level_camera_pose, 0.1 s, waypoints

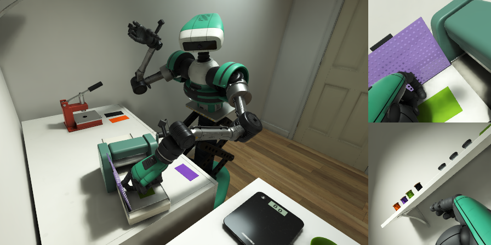R -156 45 916, 38 -3 -92, -84 -42 -34, 96, tips 15 -12 123, 21 106 124, 4 106 125, -13 107 122, -28 104 102. L -96 468 453, -4 99 11, 90 -2 44, 31, tips 16 -16 107, 16 -79 108, 6 -45 65, -10 -42 58, -22 -41 53. Camera 1325, 3 45 89, 100 -7 0
R461511479538497408416458466096t500500500i500500500m500500500r500500500l500500500 L476617363496599511590498544031t500500500i500500500m500500500r500500500l500500500

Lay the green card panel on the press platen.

L477615363496599511590498544031r501500500l501501501
